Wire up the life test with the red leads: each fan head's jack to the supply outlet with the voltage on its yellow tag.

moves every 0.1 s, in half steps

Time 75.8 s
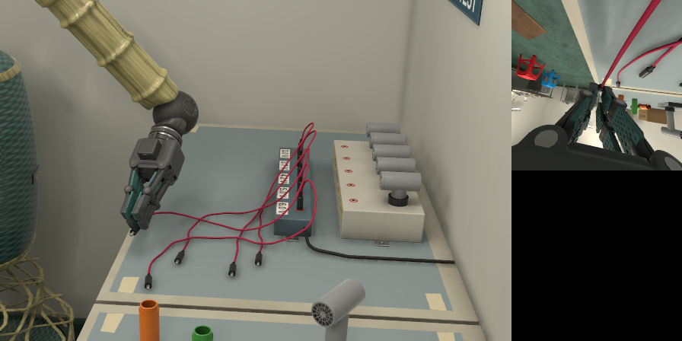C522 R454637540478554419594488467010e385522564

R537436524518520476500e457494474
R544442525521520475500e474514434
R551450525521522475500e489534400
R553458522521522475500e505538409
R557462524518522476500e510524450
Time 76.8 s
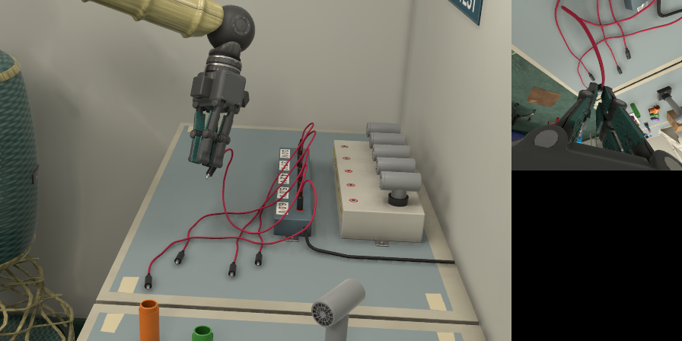C522 R484615553486587453562470428010e383530544

R569482524519520474500e521510495
R568484523519520474500e522512494
R569486524519520474500
R569486524520520473500
R572488523519520474500
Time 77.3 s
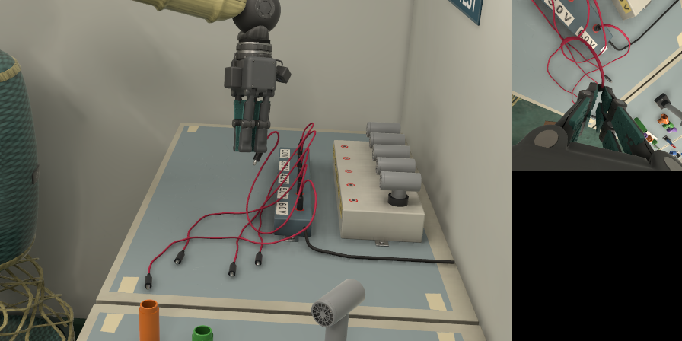C522 R503611559500595470540472413010e389532543

R572490523521520475500e525514493
R572492523522520474500e524516491
R572494520520522473500e524514495
R573496522519522474500e524514498
R575500523519520474500e527514497
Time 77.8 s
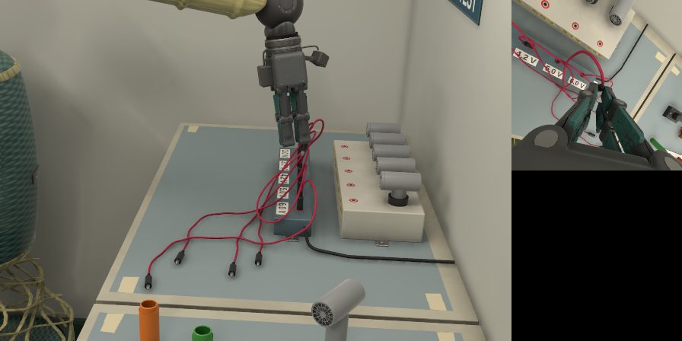C522 R521609564516597484519481404010e397536543

R576504521520520473500e526514499
R576508518520520473500e526514499
R575512516519520474500e528516499
R562518511517518477500
R545518506514514481500
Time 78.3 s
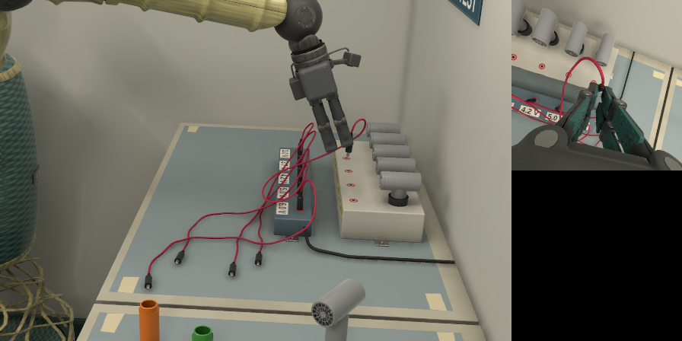C522 R541612569537593497497498400010e404540543

R526512502507508488500
R513508502
hold
R500500500500500500500
hold
